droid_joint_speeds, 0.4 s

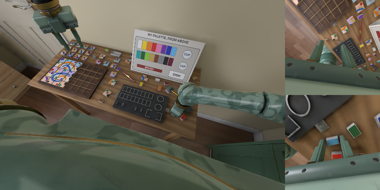R joints 73 28 -106 107 87 -86 44, 360 -95 19, 1 -1 -100, 93 -37 1, 37. L joints 118 79 -104 112 -123 118 -147, 392 411 297, -1 0 -100, 65 -76 0, 44. Torso joints 367. Base. Camera 117 20 584, 44 15 -88, 31 -95 0

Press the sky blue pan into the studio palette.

[0.02, 0.01, 0.00, 0.03, 0.03, -0.02, 0.02, 1.00, 0.00, 0.00, 0.00, 0.00, 0.00, 0.00, 0.00, 0.60, 0.000, 0.000, 0.000, 0.000]
